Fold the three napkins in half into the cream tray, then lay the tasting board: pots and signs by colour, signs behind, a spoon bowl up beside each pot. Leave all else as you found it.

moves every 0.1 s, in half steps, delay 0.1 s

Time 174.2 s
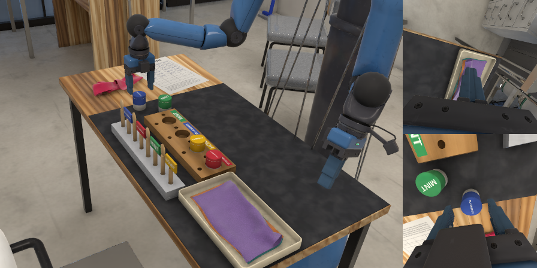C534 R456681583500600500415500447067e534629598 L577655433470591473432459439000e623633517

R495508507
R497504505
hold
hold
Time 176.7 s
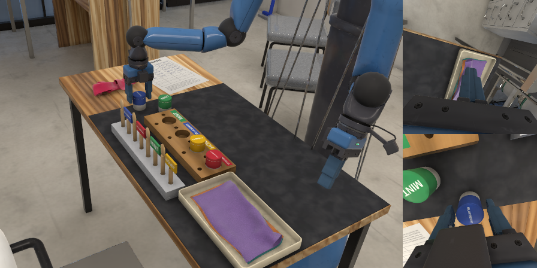C534 R454690584500600500415500447062e533629599 L577655433470591473432459439000e623633517

R500500500500500500495
hold
R501500502500500500495
hold
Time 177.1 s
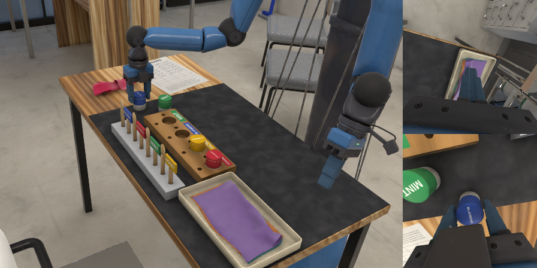C534 R454690584500600500415500447052e533629599 L577655433470591473432459439000e623633517

R500498500500500500495
hold
R500500500500500500495
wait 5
R500496500
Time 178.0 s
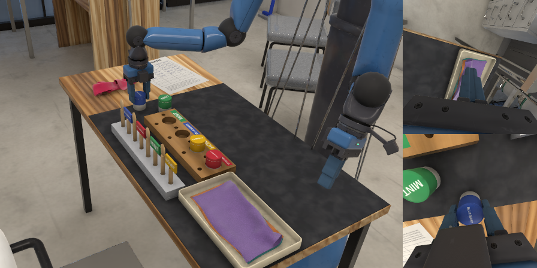C534 R454690584500600500415500447047e533629599 L577655433470591473432459439000e623633517

R500492500
R500486500
R503480500
R503474500
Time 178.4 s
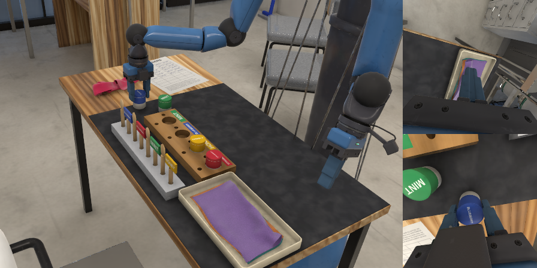C534 R454688584500600500415500447047e533629599 L577655433470591473432459439000e623633517

R502472499
R507474489
R515476478
R524480460
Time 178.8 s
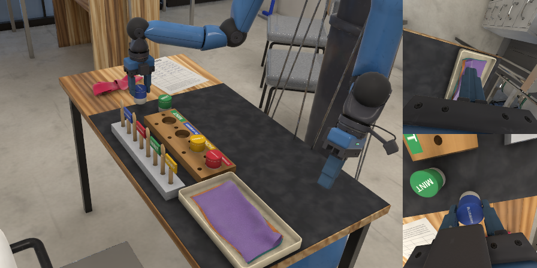C534 R456683582500600500415500447047e534629599 L577655433470591473432459439000e623633517

R533482445
R537488440
R539496443
R540498445
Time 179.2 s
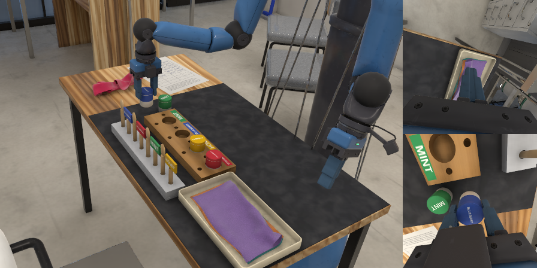C534 R463679570500600500415500447047e538630597 L577655433470591473432459439000e623633517

R542498446
R547500447
R552500446
R553498445
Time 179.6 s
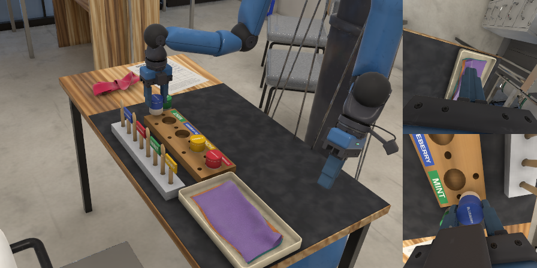C534 R473679558500600500415500447047e543631595 L577655433470591473432459439000e623633517

R552498446
R551500449
R548500451
R544500455
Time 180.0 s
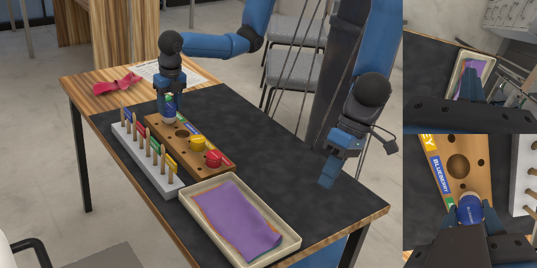C534 R485680546500600500415500447047e548632594 L577655433470591473432459439000e623633517

R537500460
R529498466
R523498471
R517502476
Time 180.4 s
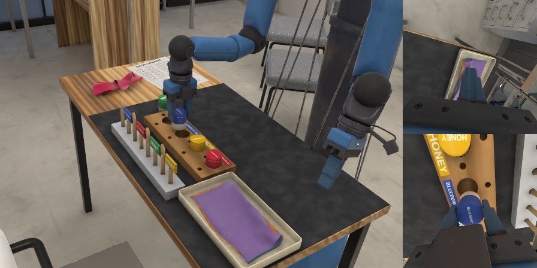C534 R492679538500600500415500447047e550632593 L577655433470591473432459439000e623633517

R512506483
R508506488
R505504493
R502504496
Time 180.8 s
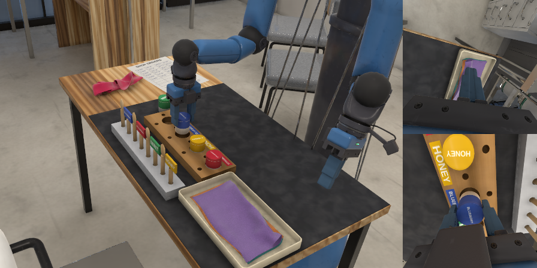C534 R495681534500600500415500447047e550632592 L577655433470591473432459439000e623633517

hold
R502500499
hold
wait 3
R500502503
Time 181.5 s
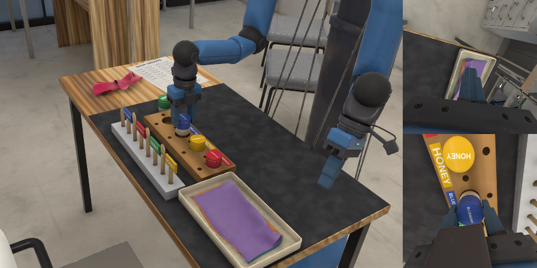C534 R495681534500600500415500447047e550632592 L577655433470591473432459439000e623633517

R500506503
R500508500
R500508500
R500508500
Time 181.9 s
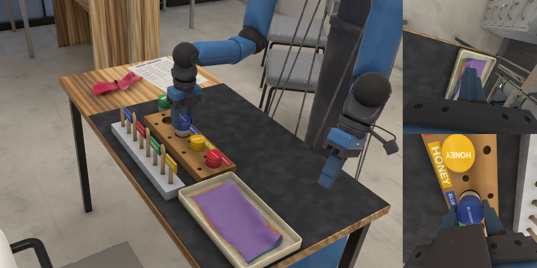C534 R495683534500600500415500447047e550632592 L577655433470591473432459439000e623633517

R500508500
R500508500
R500508500
R500510500
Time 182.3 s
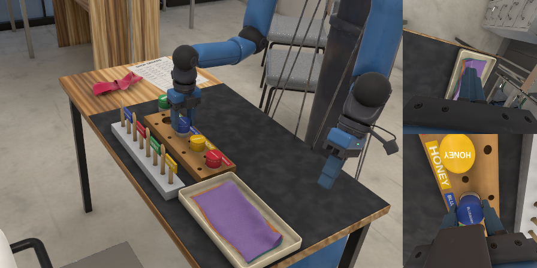C534 R495685534500600500415500447047e550632592 L577655433470591473432459439000e623633517

R500508500
R501508502
R501508502
R500508500
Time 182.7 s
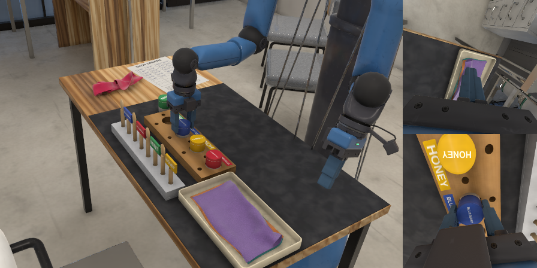C534 R495687534500600500415500447047e550632592 L577655433470591473432459439000e623633517

R500506500
hold
hold
R500502500500500500514
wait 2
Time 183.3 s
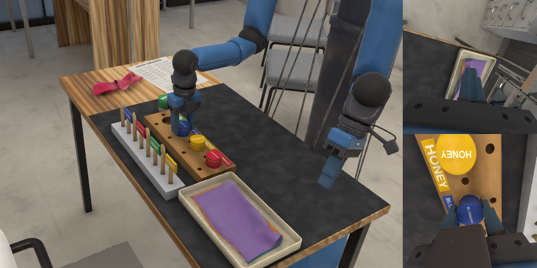C534 R495688534500600500415500447047e550632592 L578655433470591473432459439000e623633517

hold
hold
hold
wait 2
R500496500
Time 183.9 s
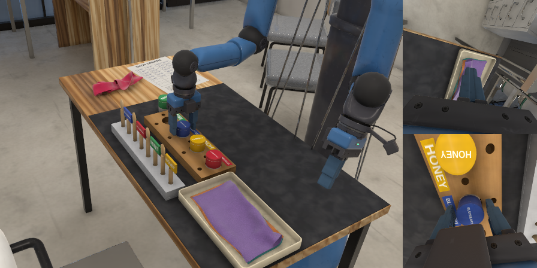C534 R495689534500600500415500447061e550632592 L577655433470591473432459439000e623633517

R500492500
R500486500
R500482500
R500478500
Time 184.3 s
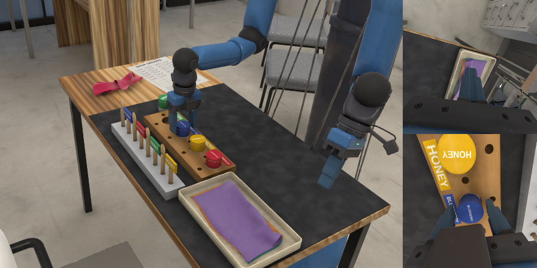C534 R495686534500600500415500447061e550632592 L577655433470591473432459439000e623633517

R500472500500500500504
R499470506
R496472514500500500507
R488476530
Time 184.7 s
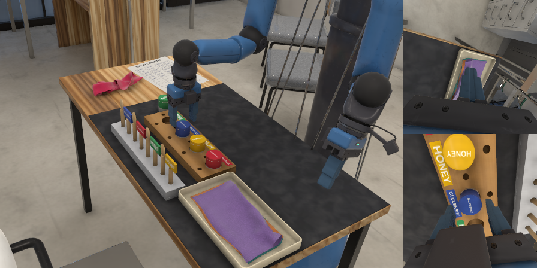C534 R495680535500600500415500447062e550632592 L577655433470591473432459439000e623633517

R482480548
R477490561
R473498572
R469502583
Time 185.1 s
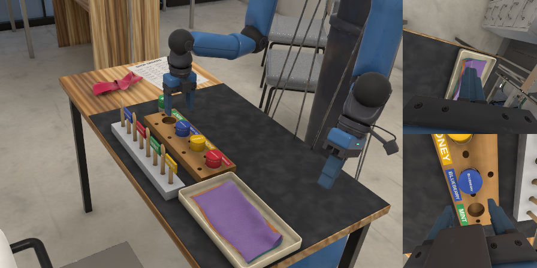C534 R491677546500600499415500447068e551632596 L577655433470591473432459439000e623633517

R467504590
R467504587
R468504582
R474506570
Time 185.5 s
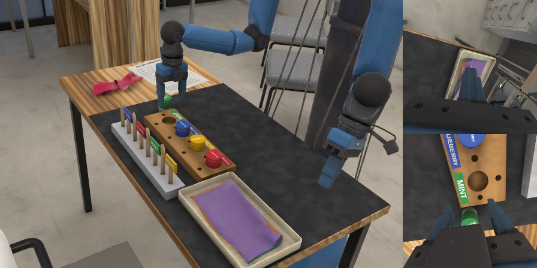C534 R483678566500600499415500447068e554633600 L577655433470591473432459439000e623633517

R480506555
R484510541503500500500
R487512531
R492512522
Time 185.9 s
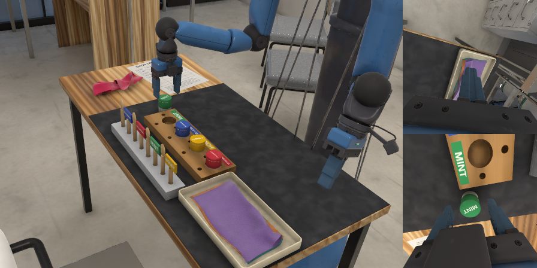C534 R479680577500600500415500447068e554633602 L577655433470591473432459439000e623633517

R496510514
R496508508
R498504504
hold
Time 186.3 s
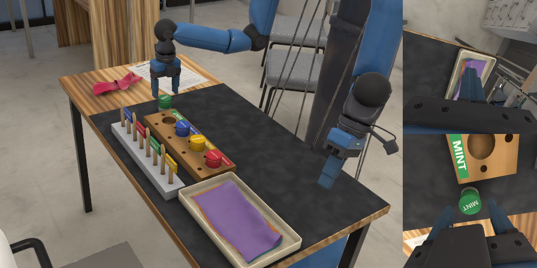C534 R478682580500600500415500447068e554633602 L577655433470591473432459439000e623633517

hold
R500500500
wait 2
R500502500
R500504500
R500508500
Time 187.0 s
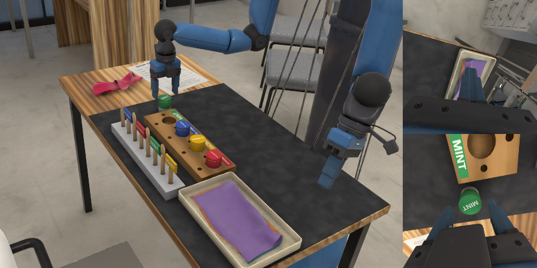C534 R478683580500600500415500447068e554633602 L577655433470591473432459439000e623633517

R500512500
R500514500
R500516500
R500518500
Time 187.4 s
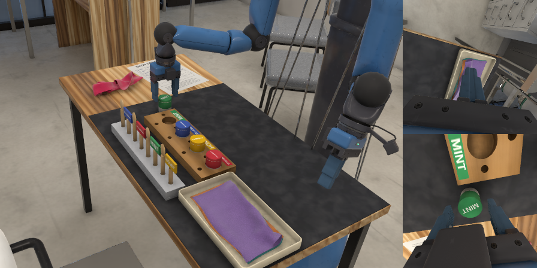C534 R478685580500600500415500447068e554633602 L577655433470591473432459439000e623633517

R500518500
R500516500
R500512500
R500508500
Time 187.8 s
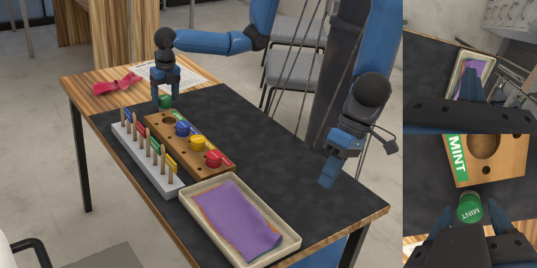C534 R478689580500600500415500447068e554633602 L577655433470591473432459439000e623633517

R501504502
R501502502
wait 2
R500500500500500500495
hold
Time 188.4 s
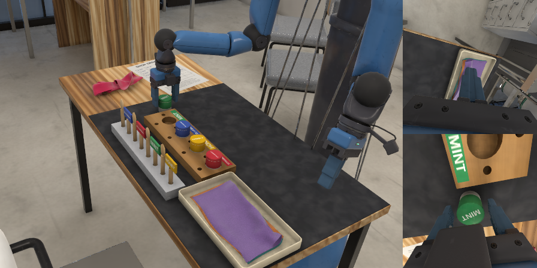C534 R478690580500600500415500447068e555633602 L577655433470591473432459439000e623633517

hold
hold
R500498500500500500495
R500498500500500500495
R500500500500500500495
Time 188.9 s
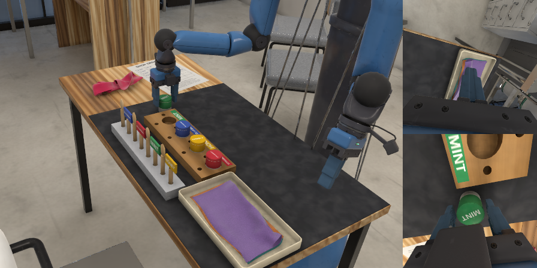C534 R478690580500600500415500447060e555633602 L577655433470591473432459439000e623633517

R500500500500498500495
R500500500500498500495
R500500500500500500495
R500500500500502500495
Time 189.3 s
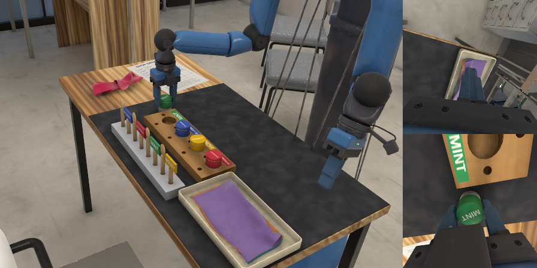C534 R478690580500600500416500446050e555633602 L577655433470591473432459439000e623633517

R500500500500500500495
hold
R500500500500500500495
hold
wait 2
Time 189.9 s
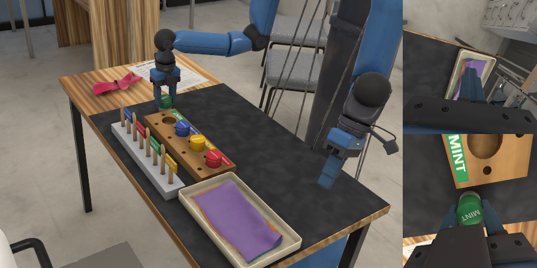C534 R478690580500600500416500446047e554633602 L577655433470591473432459439000e623633517

hold
R502498499
R502494499
R501488502498500501500
R501484502
R501476502
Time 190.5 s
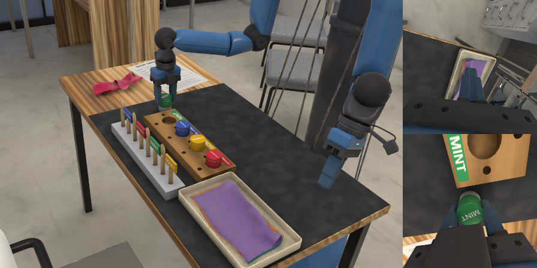C534 R478689580500600500416499446047e555633602 L577655433470591473432459439000e623633517

R500468497
R502462486
R505462471
R507476454
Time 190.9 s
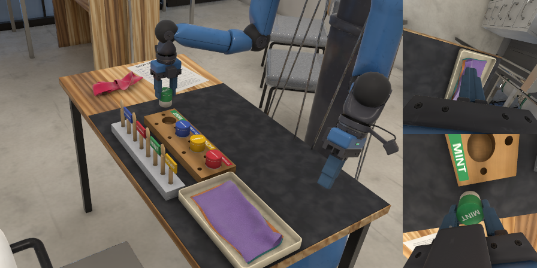C534 R478682578499600500416499446047e555633602 L577655433470591473432459439000e623633517

R508490440
R506498431
R507500428
R509500437
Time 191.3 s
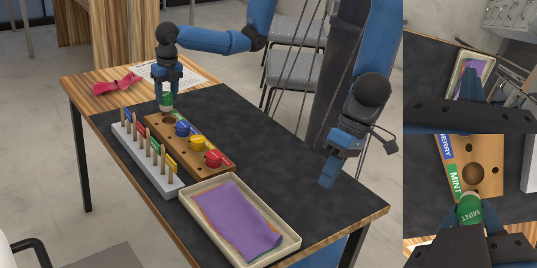C534 R480680564500600500416500447047e552633600 L577655433470591473432459439000e623633517

R511500453
R511502468
R509504480
R507506487
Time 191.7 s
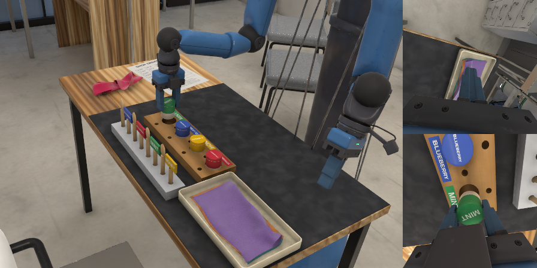C534 R482680555500600500416500446047e549632597 L577655433470591473432459439000e623633517

R507506492
hold
R502502499
R500500500
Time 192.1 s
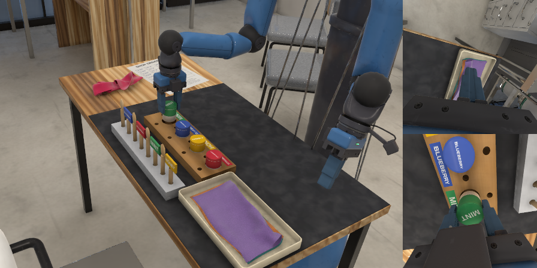C534 R483681553500600500416500446047e550632597 L577655433470591473432459439000e623633517

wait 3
R501500502
R501502502
R501506502
R500508500
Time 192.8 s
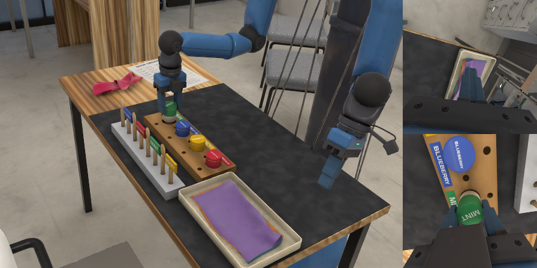C534 R483682553500600500416500446047e550632597 L577655433470591473432459439000e623633517

R500508500
R500508500
R500508500
R500508500
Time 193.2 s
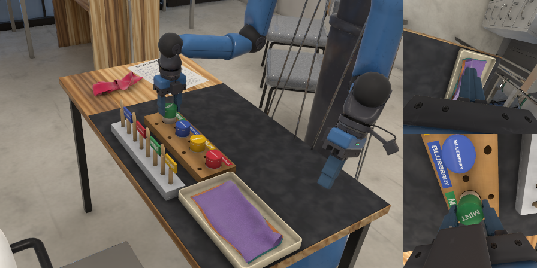C534 R483684553500600500416500446047e550632597 L577655433470591473432459439000e623633517

R500508500
R501508502
R501508502
R500510500
